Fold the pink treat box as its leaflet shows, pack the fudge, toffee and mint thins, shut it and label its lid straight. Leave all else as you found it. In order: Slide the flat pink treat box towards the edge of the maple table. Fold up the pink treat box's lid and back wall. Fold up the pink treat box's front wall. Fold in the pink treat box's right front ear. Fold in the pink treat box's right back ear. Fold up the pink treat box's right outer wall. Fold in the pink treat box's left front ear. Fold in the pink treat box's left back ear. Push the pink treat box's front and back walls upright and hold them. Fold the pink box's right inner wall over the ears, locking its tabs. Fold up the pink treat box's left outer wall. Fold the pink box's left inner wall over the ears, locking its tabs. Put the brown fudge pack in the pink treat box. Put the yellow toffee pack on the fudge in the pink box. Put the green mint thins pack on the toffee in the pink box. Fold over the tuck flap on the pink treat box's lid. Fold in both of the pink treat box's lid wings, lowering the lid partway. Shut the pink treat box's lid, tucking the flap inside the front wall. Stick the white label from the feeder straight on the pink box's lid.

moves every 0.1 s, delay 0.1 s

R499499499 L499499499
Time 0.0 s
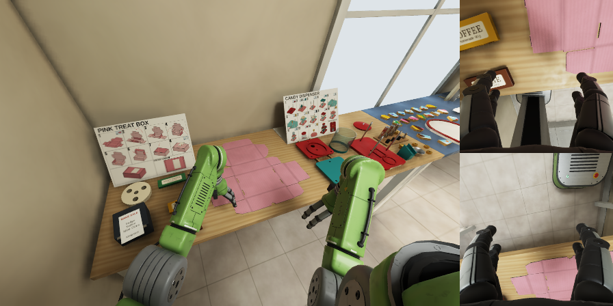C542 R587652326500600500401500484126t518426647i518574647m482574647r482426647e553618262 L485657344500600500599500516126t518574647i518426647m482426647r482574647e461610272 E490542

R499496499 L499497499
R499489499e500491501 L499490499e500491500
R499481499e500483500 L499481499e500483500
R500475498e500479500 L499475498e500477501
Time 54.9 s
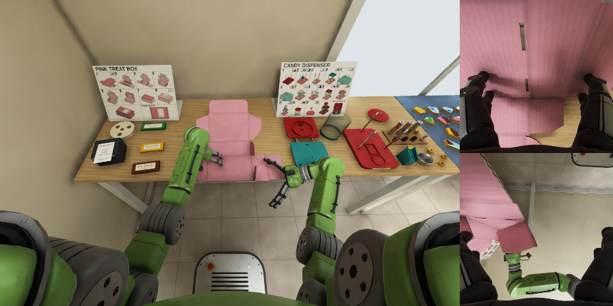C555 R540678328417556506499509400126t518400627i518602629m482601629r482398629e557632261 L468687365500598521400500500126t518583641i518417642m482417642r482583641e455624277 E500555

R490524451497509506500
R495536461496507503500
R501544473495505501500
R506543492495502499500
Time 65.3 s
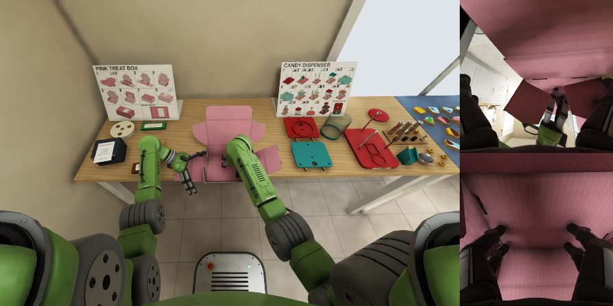C555 R507684362499594534400499498100t519442647i518558647m482558647r482442647e538627269 L467684346570571488518499598126t518601627i518397628m482398629r482605626e441627281 E500555

R501512498 L529500507r500497502
L509500502499501500500r500499500
L477500498499497500500r500502499
L454500497500496500500r500502498
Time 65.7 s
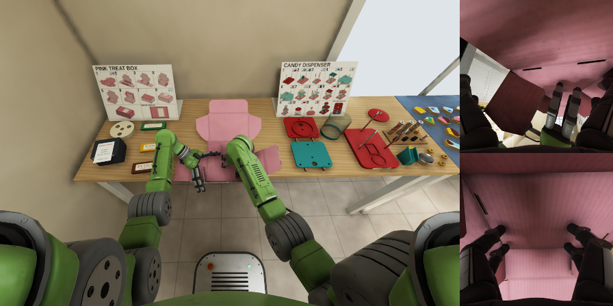C555 R507684361499594534400499498100t519442647i518558647m482558647r482442647e537627269 L477684348568570479529500596126t518601627i518397628m482398629r482600630e444625286 E500555

Ri500503500 L446501497500495500500
Rt500499500 L457500498
Ri500503499 L479500499r500501499
hold
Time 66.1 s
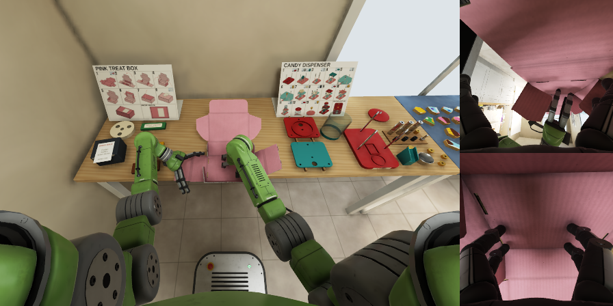C555 R507684361499594534400499498100t519442647i518558647m482558647r482442647e538627269 L457684347569570483523500597126t518601627i518397628m482398629r482600630e437624285 E500555

L501500501
Rt500501500i500504500
hold
L501500500500499500500
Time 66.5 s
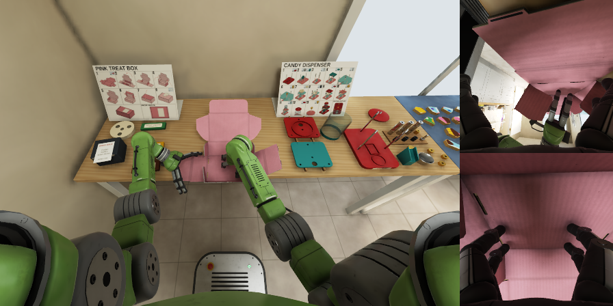C555 R507684361499594534400500498100t518442647i518558646m482558647r482442647e537627269 L457684347569570483524500597126t518601627i518397628m482398629r482601630e436624286 E500555

L502501509500497498500
L506502525499494494500
L509503537499492491500
Ri500503501 L510503541499492490500
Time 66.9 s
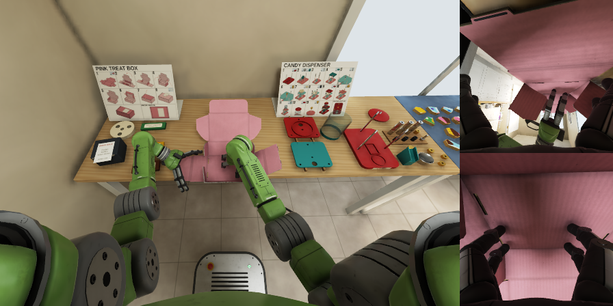C555 R507685362499594534400500498100t518442646i518558646m482558647r482442647e537627269 L458684351572567486519500598126t518601627i518397628m482398629r482601630e435623290 E500555

L516503534499495492500
L528501522499502496500
Re500502499 L529502503501505498500e512504507
L517503483504503500500e512528473
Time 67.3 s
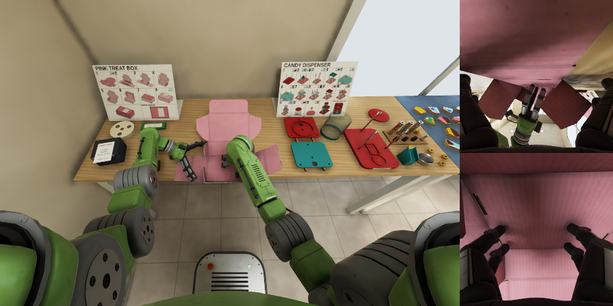C555 R507684361499594534400499498100t518442646i518558646m482558647r482442647e538627269 L466685364580558488515501599126t518601627i518397628m482398629r482601630e434617304 E500555

Ri500504501e500505499 L507505471505499500500e511538453
L507503471504495499500r500501499
L510503479502490499500
L513502489501487499500r500501499
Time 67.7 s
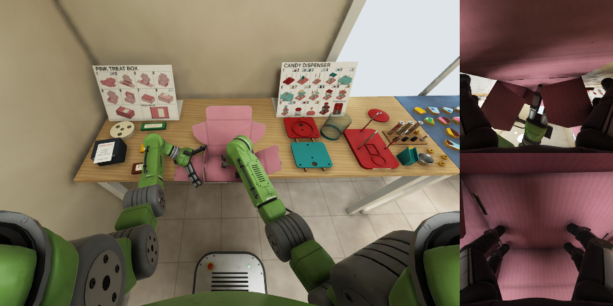C555 R507685361498594534400499498100t518442646i518558647m482558647r482442647e538627269 L471686356581558492514495599126t518601627i518397628m482398629r482602629e438630289 E500555

Ri500504500 L511501496500489499500t500494505i500507504m500507504r500500501
L506500500499495499500t500488509i500513508m500513508r500499500
L502499502t500489509i500513508m500499499
Rt501501501 L500498503498500500500t500489508i500511507m500495497
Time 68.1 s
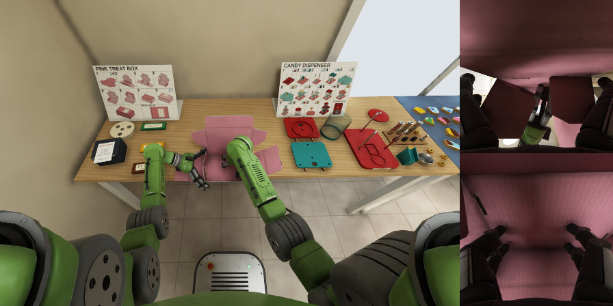C555 R507685362498594534400499498100t518442646i518558647m482558647r482442647e538627269 L474686354582557504499495600126t518593634i518407634m482405633r482603628e441635279 E500555

L500499503t500498501i500504503m500508505r500493506
L500498503m500512507r500495504
L500498503499501500500t500497501i500504501m500514508r500491506
Rt500501501 L500498503498501500500t500497502m500510506
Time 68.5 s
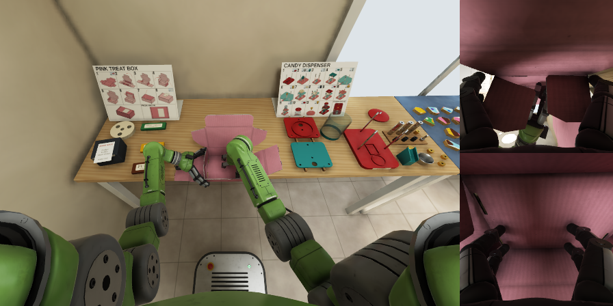C555 R507685362499594534400499498100t519442647i518558647m482558647r482442647e538627269 L474685355582557503498496600126t518589636i518413638m482409635r482598632e440634281 E500555

L499498503r500492505
L499498503499500501500i500501501
Ri500505499 L499498503498500501500t500498502i500502502m500505503r500494504
Rt500501500 L499498503t500497502i500503502m500505503r500495503
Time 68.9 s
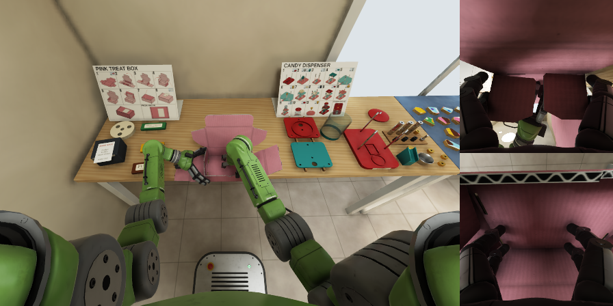C555 R507685361499594534400499498100t518442647i518558647m482558647r482442647e538627269 L473684356582557502499498600126t518586638i518417640m482415639r482592635e440633282 E500555

L500498503499500500500t500496502i500505502m500507503r500493503
Ri500504500 Lt500496502i500505502m500507503r500493503
Lt500497502i500503502m500506503
R501500500500500500500 Lt500497501i500503502m500506503r500495502
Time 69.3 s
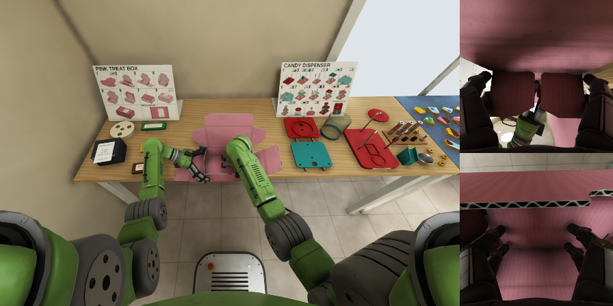C555 R507685361499594534400500498100t518442647i518558646m482558647r482442647e537627269 L473684357582557501499500600126t518581641i518422642m482418641r482587638e440632283 E500555

Lt500497502i500505503m500508504r500494503
Lt500497502i500506503m500509505r500493504
Ri500498500 Lt500496502i500507502m500510504r500492504
Lt500495502i500507502m500511504r500491504
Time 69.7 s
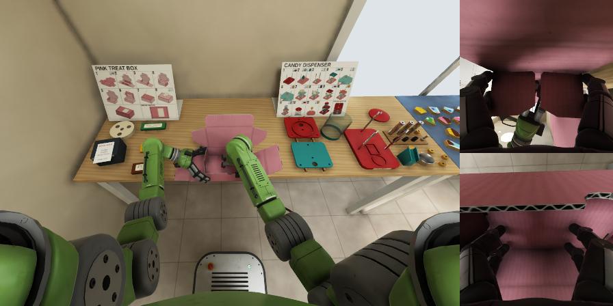C555 R508685361499594534400500499103t518442647i518561646m482558647r482442647e538627268 L473684356582557501499500600126t518580643i518423644m482420642r482585639e440632282 E500555

Ri500497500 Lt500494502i500507502m500512504r500490504
R500504497 L501500498t500494502i500508503m500512504r500488505
R501509494500499500500t501501500i500497501 L501500497t500497501i500503501m500507503r500493503
R502511493 Lt500501500i500499500m500502502r500497502
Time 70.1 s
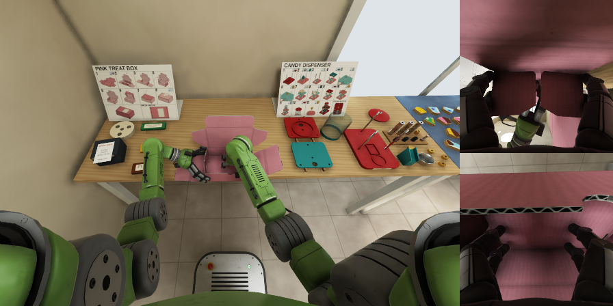C555 R507685361499594534400500499102t518441647i518560646m482558647r482442647e538627268 L473684356582558501499500600126t518578643i518425644m482422642r482584639e440632282 E500555

Rt501502500i500497501 Lt500502499i500495498m500499500r500499500
Lt500503499i500494498m500498500r500501500
Rt501503500i500496501 Lt500503499i500495498m500498499r500501500
Ri500495501 Lt500503499i500496498m500498499r500503499
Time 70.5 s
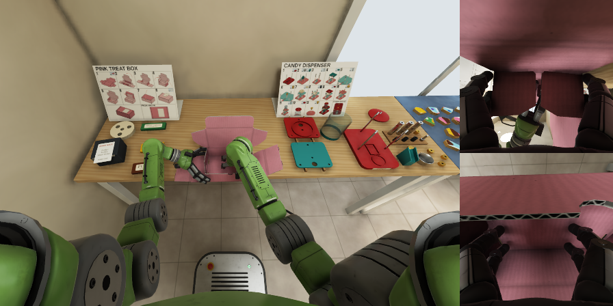C555 R507685361499594535400499498103t518441646i518560646m482558647r482442647e538628268 L473684356582557501499500600126t519581642i518421643m482419642r482586638e440632282 E500555

Lt500503499i500495498m500497499r500497503
R502511496t501504501i500494501 Lm500498499r500495504
Ri500494502 Li500498499m500499499r500493505
Ri500493502
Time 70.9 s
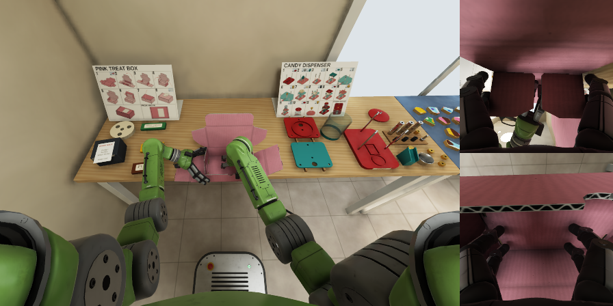C555 R507685360499594535400499498103t518441646i518560646m482558647r482442647e538628267 L473684356582557501499500600126t519585641i518416641m482414640r482589638e440632282 E500555

Rt501505501 Lr500492505
Ri500493502
Rt502505502i500492502 L501500499500501500500m500502501r500492504
Rt502506502 Lr500492504
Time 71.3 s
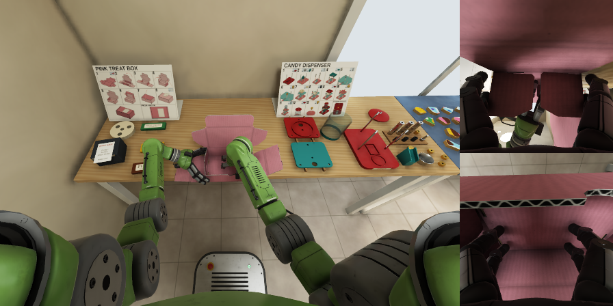C555 R507685360499594535400499498103t518440646i518560646m482558647r482442647e538628267 L473684356582557501499500600126t519585640i518416640m482414639r482587639e440632282 E500555

hold
Ri500491502 Lm500502502r500493503
R502506496t500508500i500491501m500494500r500506500 Lt500501499i500498499m500500501r500495502
R502496496t500513500i500487500m500489500r500511500 L502501499t500501498m500501500
R503479500498501503500m500488500r500512500 Lr500497501
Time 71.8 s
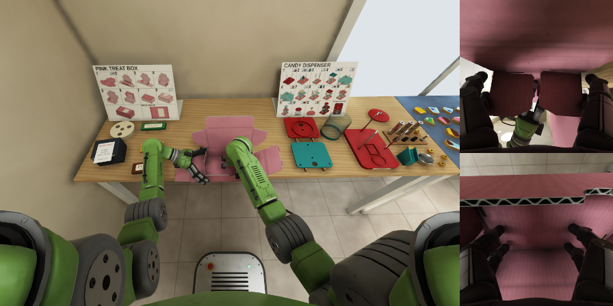C555 R507685360499594534400500498102t518441647i518560646m482557647r482443647e538627267 L473684356582557501499500600126t519585640i518415640m482413639r482584640e440632282 E500555

R503459509495502508500t500507500i500488500m500488500r500512500 L502500499i500499499
R511451510492503512500t500504500i500488500m500488500r500512500 Lr500498501
R524453506491502515500t500504500i500487500m500488500r500512500 Lr500499500
R536460501491501516500t500506500i500488500m500488500r500512500
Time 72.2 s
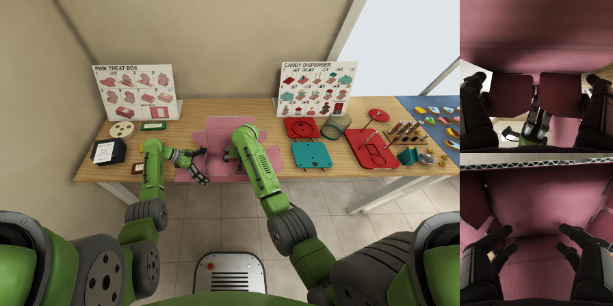C555 R510669362488596527401487501070t518455647i518541646m482540647r482460647e541620272 L473684356582557500499500600126t519586639i518414639m482413638r482584640e440632282 E500555

R544465498492500517500t500508500i500488500m500488500r500512500 Lm500502502r500500501
R549472495493499518500t500511500i500488500m500488500r500512500 L501499499r500500501
R552477492493498518500t500512500i500488500m500488500r500512500 Lm500503502
R553482491494498518500t500512500i500488500m500488500r500512500 Lr500499500
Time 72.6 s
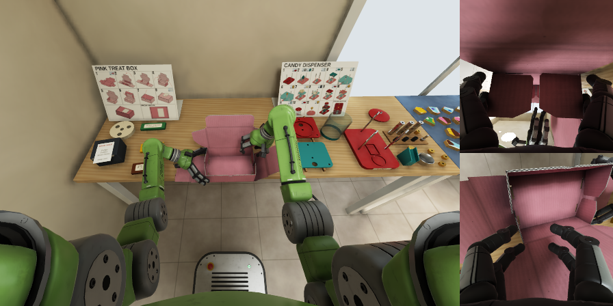C555 R525657361467593518406466504049t518464647i518528646m482527647r482473647e548615274 L473684356582557500500500600126t519586639i518414639m482412638r482586639e440632282 E500555

R553488491495497518500t500512500i500489500m500495500r500505500
R554496491495496517500t500513500i500495500m500494500r500506500
R553505490495495517500t500506500i500499500m500498500r500502500 Lm500503501
R550516490496495517500t500509496i500484494m500482493r500518493
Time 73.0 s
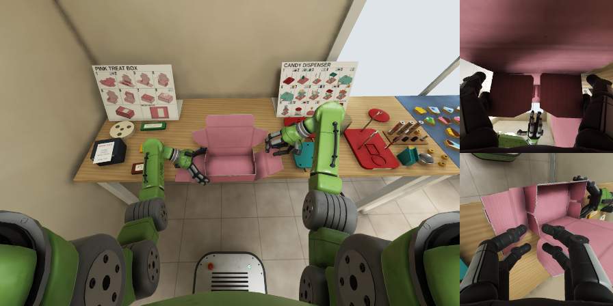C555 R547651357443582509418443503020t518480647i518516647m482517647r482483647e560609278 L473684356582557500500500600126t519586639i518414639m482413639r482586639e440632282 E500555

R544528491497494516500t500503500i500498500m500498500r500502500
R532527493499495511500t500505499i500494498m500494498r500506498e527507519 Le500499501
R515514496500497505500t500511496i500488494m500487494r500513494
Rt500499500i500502501m500503501r500497501
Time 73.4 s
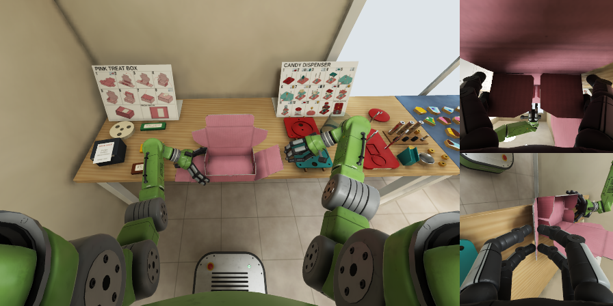C555 R564660353426567500433426500007t518486646i518510645m482509645r482491645e573608286 L473684356582557500500500600126t519586639i518414639m482414639r482587639e439632282 E500555

Rt500496502i500508503m500508503r500492503
Ri500509504
Ri500505502
Lr500498501
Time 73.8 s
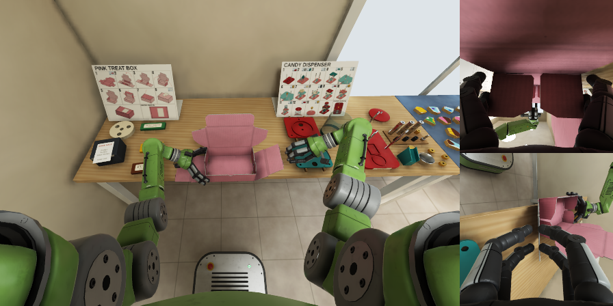C555 R566660353425566500434425499009t518486646i518512646m482512646r482487646e574608287 L473684356582557500500500600126t519586639i518414639m482414639r482587638e440632282 E500555

Lm500501501r500498502
hold
hold
hold
